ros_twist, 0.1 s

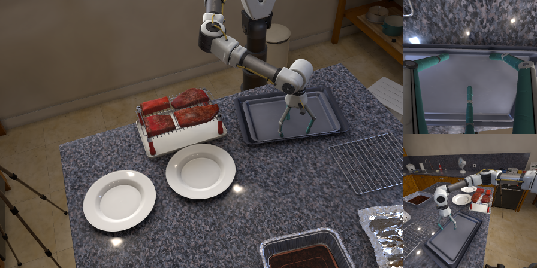R 629 -138 25, 0 0 -100, -68 -74 0, 106, tips 0 -61 199, 50 29 199, -52 30 200. Base. Camera 1619 -817 1258, -66 19 -73, 35 93 -7

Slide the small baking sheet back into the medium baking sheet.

twist: {linear: {x: -0.039, y: 0.007, z: 0.078}, angular: {x: 0.00, y: 0.00, z: 0.00}}
gripper: {position: 0.114}
thumb: {thumb_x: 0.000, thumb_y: 0.000, thumb_z: 0.000}
index: {index_x: 0.000, index_y: 0.000, index_z: 0.000}
middle: {middle_x: 0.000, middle_y: 0.000, middle_z: 0.000}
cmd_vel: {linear: {x: 0.000, y: 0.000}, angular: {z: 0.00}}
